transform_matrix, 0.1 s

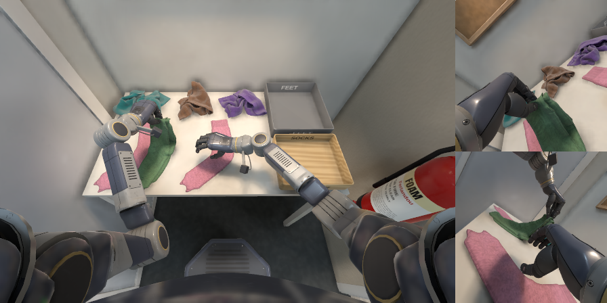R 494 89 865, 12 56 -82, 17 80 57, 50, tips 15 14 125, 21 79 126, 4 79 125, -13 80 122, -27 82 110. L 590 266 970, 42 -7 -91, -90 14 -42, 1, tips 14 -36 125, 19 -52 126, 3 -52 127, -13 -47 122, -28 -49 109. Base. Head 0 58. Camera 103 0 1509, 53 0 -85, 0 -100 0
right matrix: -0.978 0.172 0.115 0.494 0.207 0.803 0.559 0.089 0.004 0.571 -0.821 0.865; gripper: 0.050; thumb: 0.015 0.014 0.125; index: 0.021 0.079 0.126; middle: 0.004 0.079 0.125; ring: -0.013 0.080 0.122; little: -0.027 0.082 0.110
left matrix: -0.152 -0.896 0.418 0.590 -0.988 0.137 -0.065 0.266 0.001 -0.423 -0.906 0.970; gripper: 0.001; thumb: 0.014 -0.036 0.125; index: 0.019 -0.052 0.126; middle: 0.003 -0.052 0.127; ring: -0.013 -0.047 0.122; little: -0.028 -0.049 0.109
base: 0.000 0.000 0.000
head: -0.001 1.012

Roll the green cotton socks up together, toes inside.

right matrix: -0.978 0.172 0.116 0.494 0.207 0.802 0.560 0.089 0.003 0.571 -0.821 0.865; middle: 0.004 0.080 0.125
left matrix: -0.100 -0.906 0.412 0.606 -0.995 0.090 -0.044 0.266 0.003 -0.414 -0.910 0.953; gripper: 0.000; thumb: 0.017 -0.057 0.117; index: 0.019 -0.039 0.121; middle: 0.004 -0.044 0.123
